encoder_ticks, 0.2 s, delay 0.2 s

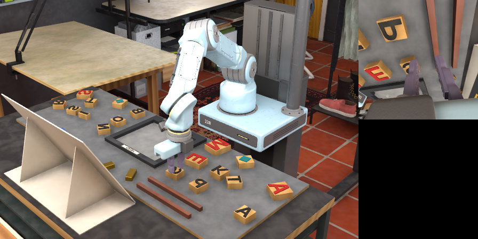R joints -15 52 19 64 -39 79 -77, 654 264 95, 0 0 -100, 100 -3 0, 25. Torso joints 499. Base. Camera 1501 1130 855, -62 -64 -45, -71 70 -1
1879,2640,2269,2773,1602,2945,1175,25,499,0,0,2048

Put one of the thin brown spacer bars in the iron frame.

1858,2674,2264,2708,1585,2978,1144,25,499,0,0,2048
